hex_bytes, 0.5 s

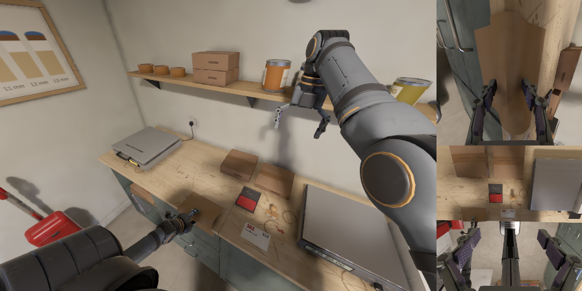R 250 248 405, 0 100 0, 87 0 -50, 106. L -123 770 396, 36 70 62, 35 -72 60, 52. Camera 764, 0 60 80, 100 0 0

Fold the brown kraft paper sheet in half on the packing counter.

8008008008008008000017FB8017EC8018157F08D0
